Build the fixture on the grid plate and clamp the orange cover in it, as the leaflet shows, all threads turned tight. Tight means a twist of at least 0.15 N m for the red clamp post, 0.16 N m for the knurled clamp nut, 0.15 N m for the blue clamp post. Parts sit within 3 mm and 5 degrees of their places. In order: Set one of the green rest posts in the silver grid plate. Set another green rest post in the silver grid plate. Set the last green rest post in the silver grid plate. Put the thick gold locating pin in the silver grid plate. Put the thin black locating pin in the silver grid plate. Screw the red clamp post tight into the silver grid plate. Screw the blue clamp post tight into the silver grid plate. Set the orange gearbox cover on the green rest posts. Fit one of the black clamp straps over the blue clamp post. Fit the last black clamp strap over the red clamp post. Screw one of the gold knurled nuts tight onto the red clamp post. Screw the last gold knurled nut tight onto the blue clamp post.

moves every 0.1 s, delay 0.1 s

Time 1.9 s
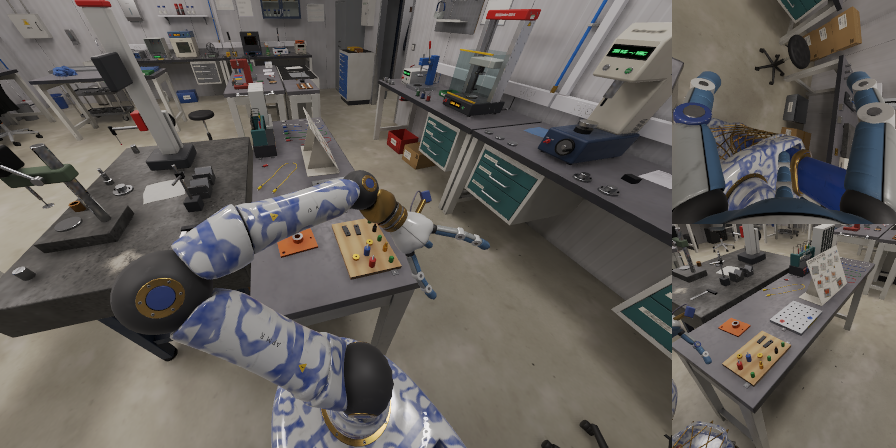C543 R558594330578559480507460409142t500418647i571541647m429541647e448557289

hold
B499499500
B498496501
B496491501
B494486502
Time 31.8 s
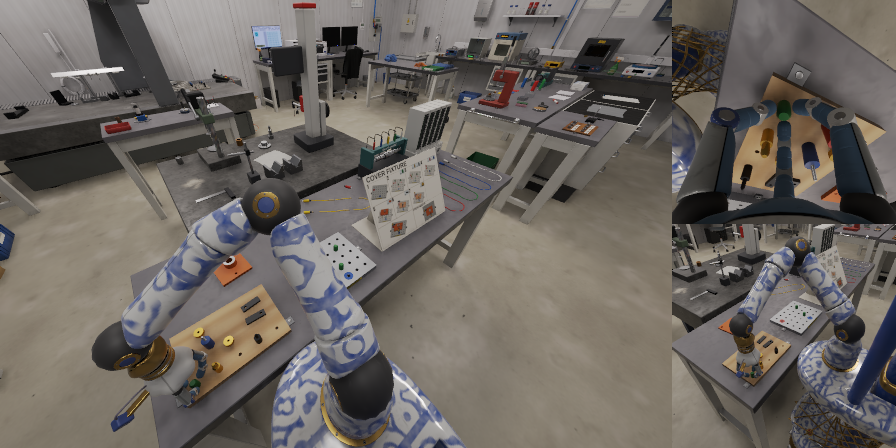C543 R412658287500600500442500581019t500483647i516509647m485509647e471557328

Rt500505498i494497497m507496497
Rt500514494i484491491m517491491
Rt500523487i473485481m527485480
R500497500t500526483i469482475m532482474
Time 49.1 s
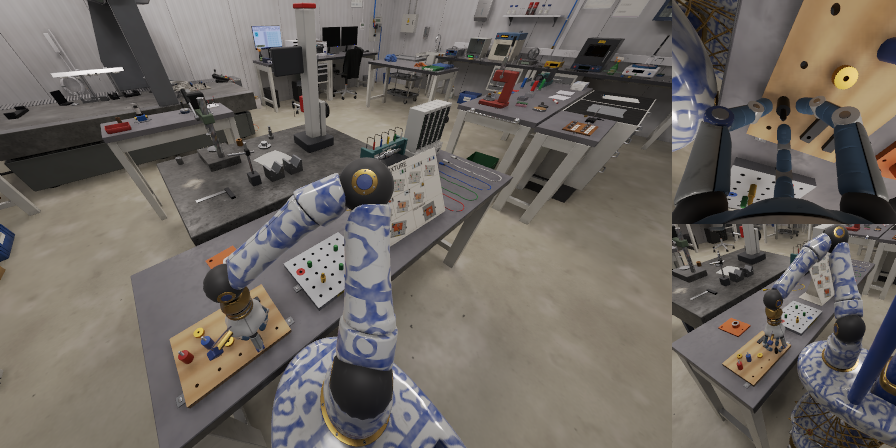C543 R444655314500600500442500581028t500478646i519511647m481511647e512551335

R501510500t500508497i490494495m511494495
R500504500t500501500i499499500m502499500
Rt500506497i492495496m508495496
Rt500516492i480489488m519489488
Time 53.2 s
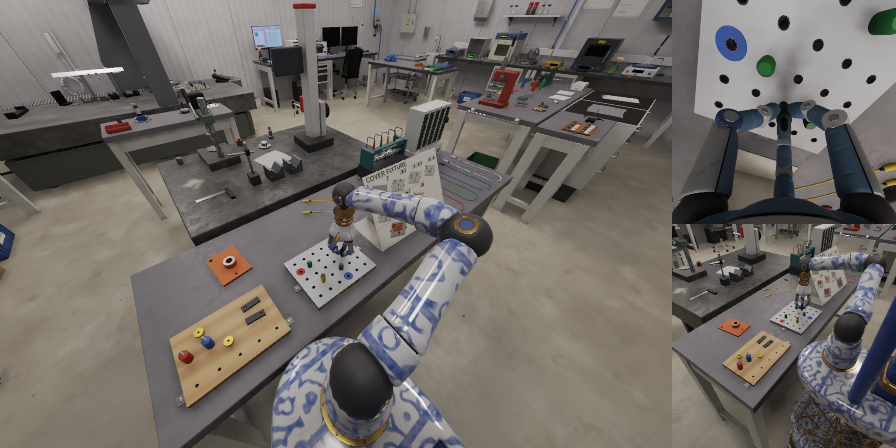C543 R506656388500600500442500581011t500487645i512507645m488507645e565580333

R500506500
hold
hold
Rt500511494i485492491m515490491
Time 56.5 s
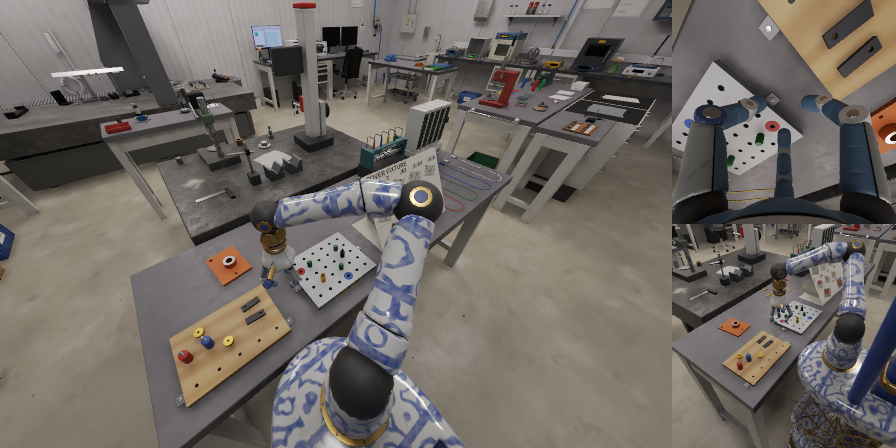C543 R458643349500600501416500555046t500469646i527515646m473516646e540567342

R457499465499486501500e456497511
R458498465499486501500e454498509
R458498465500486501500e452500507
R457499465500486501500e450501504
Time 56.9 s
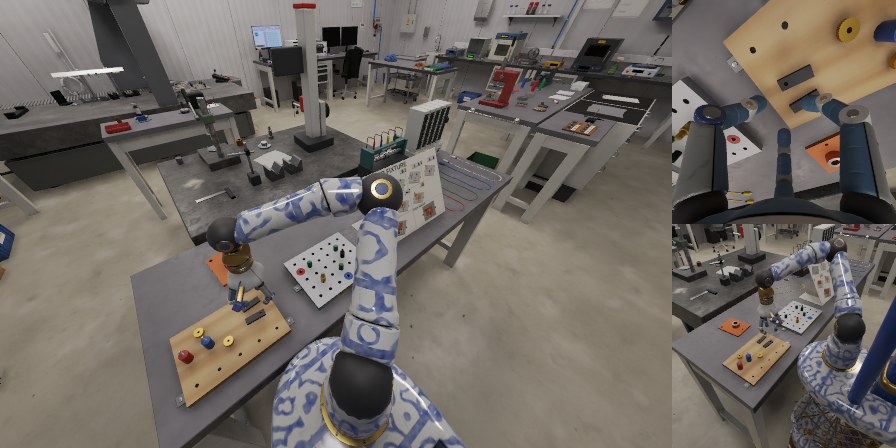C543 R439643334501600501407500536046t500469646i527515646m473516646e521565347

R457499465499487501500e449502500
R457498465499488500500e449503497
R457498465500490500500e448503493
R457498465500492501500e450504490
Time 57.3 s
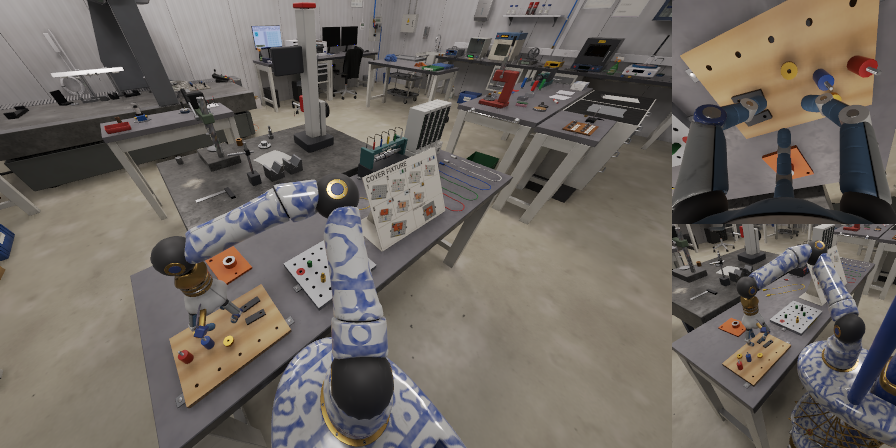C543 R421642319501600500402501518046t500469646i527515646m473516646e499565347

R458500465500493501500e452505487
R459504466500495501500e453508485
R467510473500497501500
R480518484
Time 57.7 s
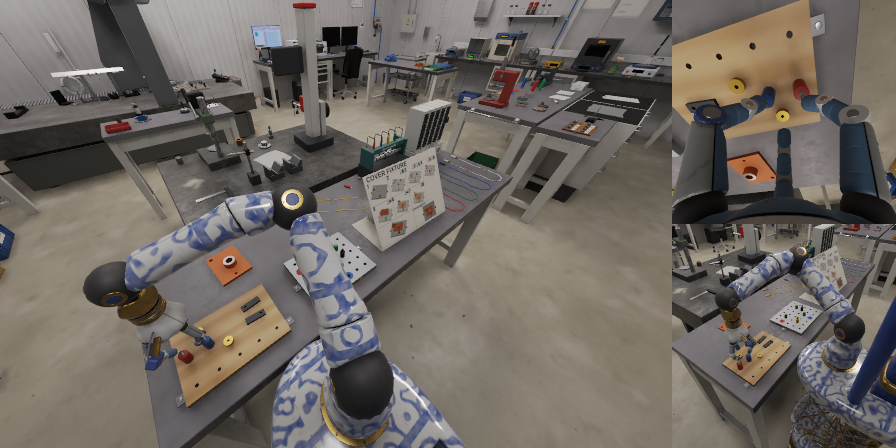C543 R404643305501600501400501509046t500469646i527515646m473516646e478568342

R492518494
R498510498
hold
R500500501
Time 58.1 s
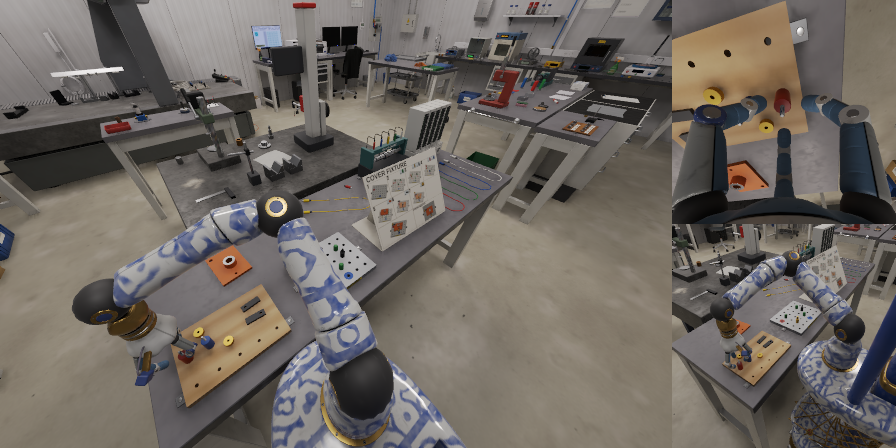C543 R400649302500600501400500509046t500469646i527515646m473516646e470571340

hold
R501504501t500505500i496498500m504497500
R502511500t500510500i491495500m509495500
R502515501499501500500t500511500i490495500m510494500
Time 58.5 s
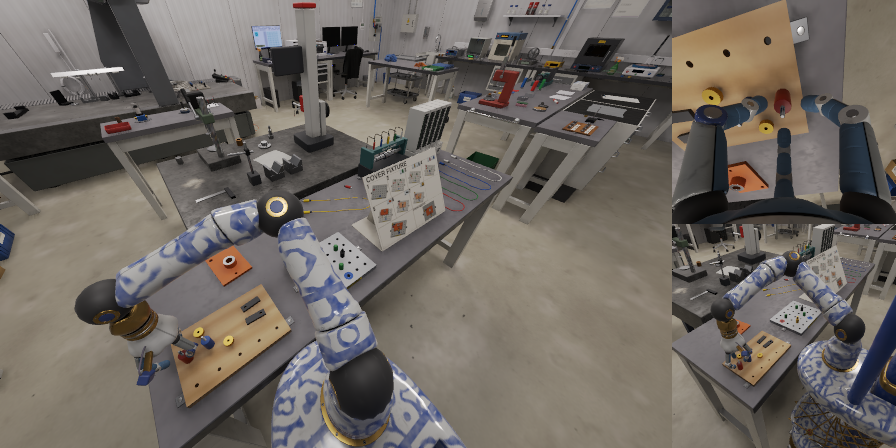C543 R400650302500600501400500509042t500472646i526515646m475515646e470571340

R501515500499502500500t500511500i490494500m510494500e498508505
R501511500t500504499i495497498m505497498e498507504
R500506500t500514493i482490490m518489490
Rt500523486i471484479m529483478
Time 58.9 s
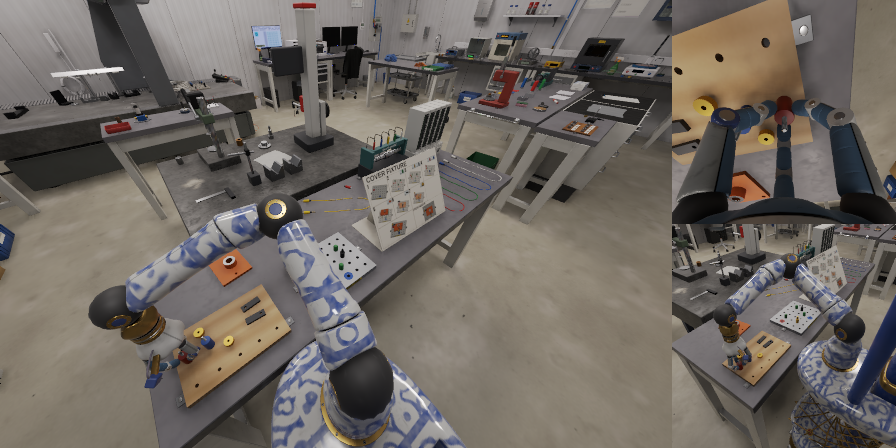C543 R400655302500600500401500511021t500482646i516509646m484509646e470574342

R500500500t500528483i467481474m533481473
Rt500529481i466480471m535480470
Rt500529481i466480471
hold
Ri467480472m534480471
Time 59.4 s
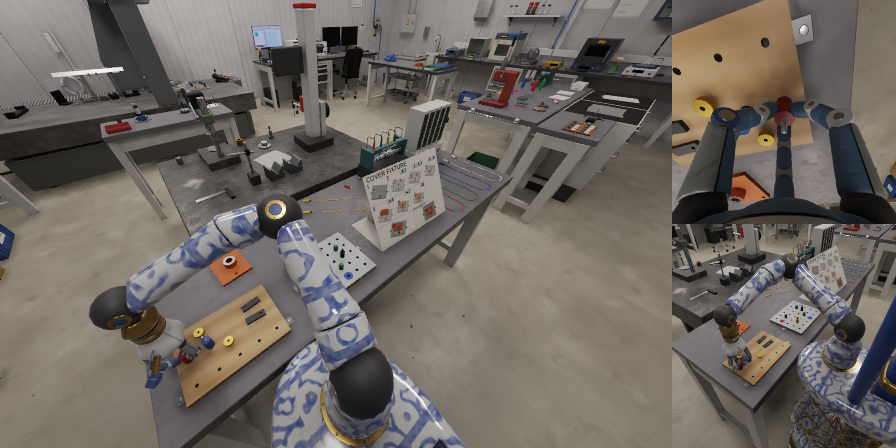C543 R400656302500600500401500511017t500484645i514509644m486508645e469574342

R500491500
R500476500
R504463504501496500500e512486498
R510455510501489500500e520485501
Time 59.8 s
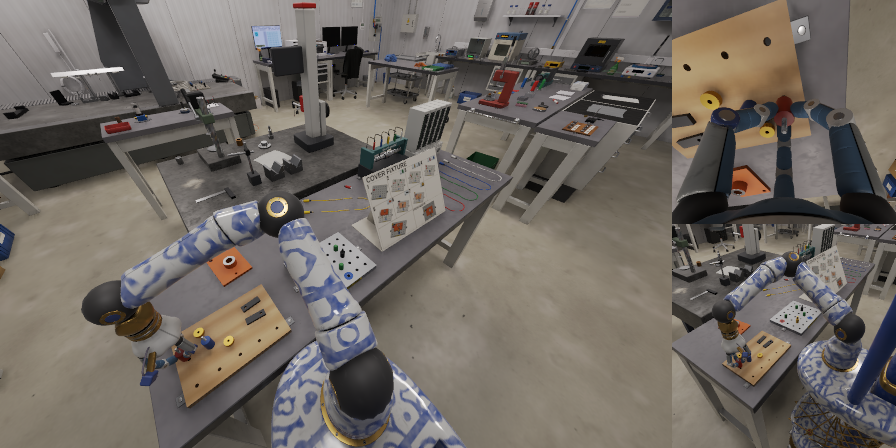C543 R400651302500600500401500511017t500484645i514509644m486508645e471572341

R520462521500478500500e529492510
R530480531500464500500e538505521
R538494539500453500500e543516528
R540499541500447500500e546522528
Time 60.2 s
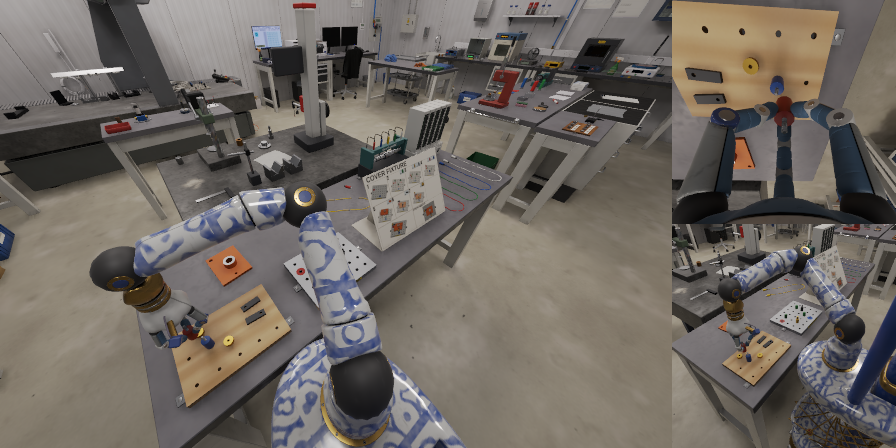C543 R410637312499600500404499471017t500484645i514509644m486509645e482569345

R540500541500445500500e546525525
R540500541501445500500e546528522
R541500542501445500500e545530518
R541501542501445499500e544531514
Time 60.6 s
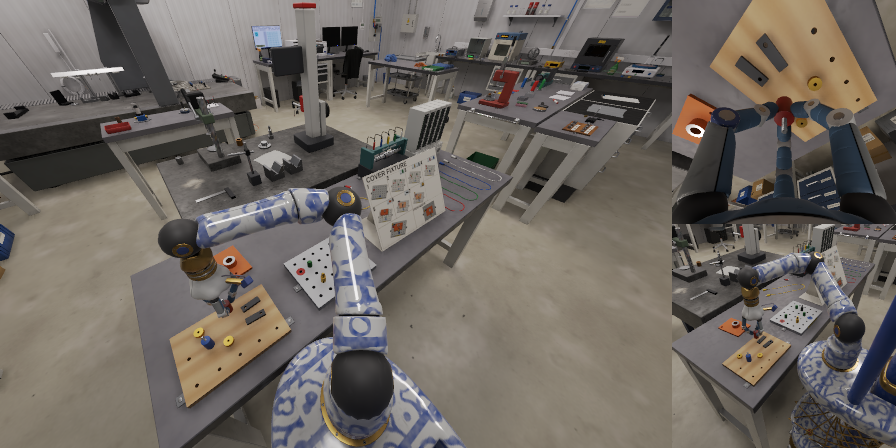C543 R427637329499600500452499413017t500484645i514509644m486508645e502579356

R540501541501445499500e546520506
R540500541501445500500e548508498
R540500541501445500500e547501493
R541500542501445500500e545500490
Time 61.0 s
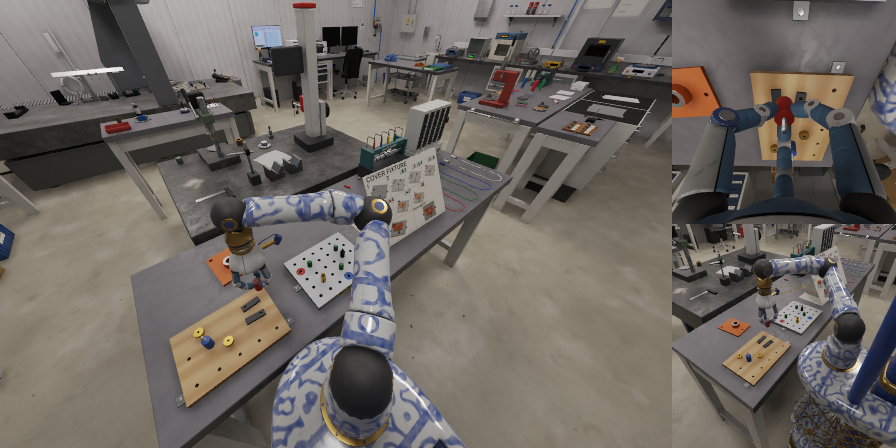C543 R444637346499600499528500404017t500484645i514509644m486508645e522588359

R540501541502446500500e541499488
R540500541502447500500e537504489
R537507538501455500500
R531521532501467500500
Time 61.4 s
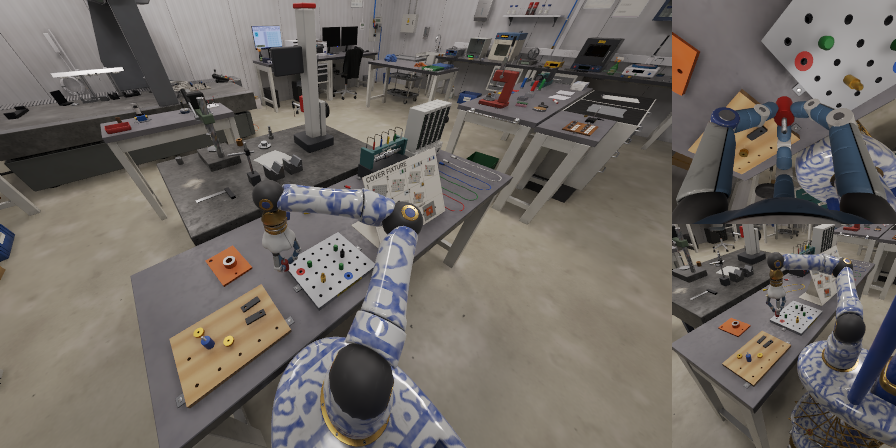C543 R461637363499600500586500449017t500484645i514509644m486508645e539589354

R521530522501480500500
R509531509501491499500t500528482m533479472
R501523502e502514502
R499512500
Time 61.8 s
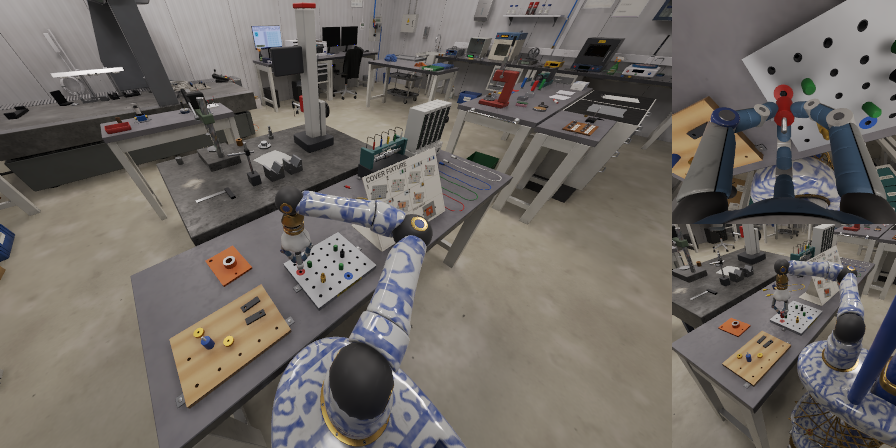C543 R468649371500600500596500472017t500484645i514509644m486508645e547598353

hold
hold
hold
R499501499501500500500i468479473m533480472
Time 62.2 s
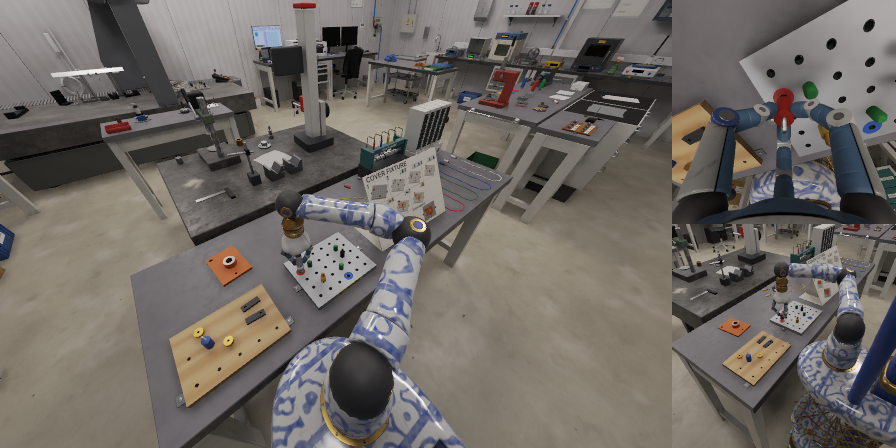C543 R468651371500600500596500472017t500484645i514509644m486508645e547600354

R499502499501500499500
R499505499
R499507500
R500507500
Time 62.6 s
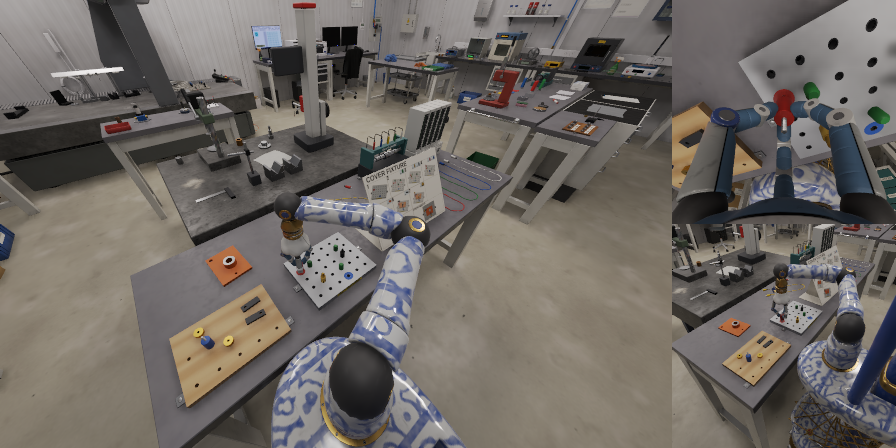C543 R468652371501600501596499472017t500484645i514508644m486508645e547600354

R500505500
R500503500500503500500
R500501499500507500500
R500501500500515500500
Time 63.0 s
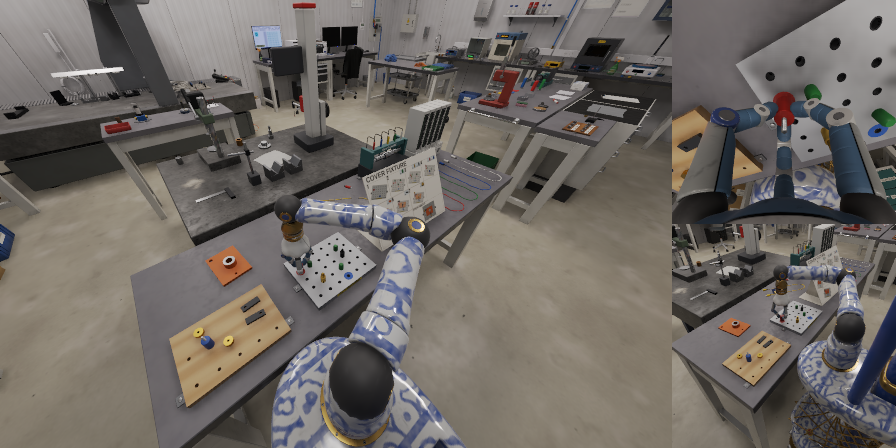C543 R468654371501600501595499469017t500484645i515508644m486508645e547601354

R500501500500525500500e502498499
R500501500500539500500
R500501500500550501500e501493498
R500502499500556501500
